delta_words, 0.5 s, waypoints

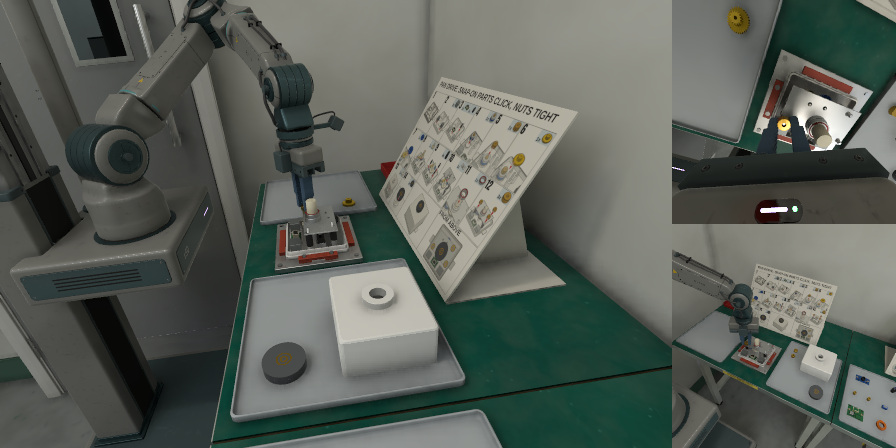R -90 303 679, 0 100 -1, 55 -1 -83, 17. Base. Camera 376, -4 47 88, 100 9 0

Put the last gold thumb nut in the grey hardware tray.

R down 1 ccw 61 close 17 B500500500
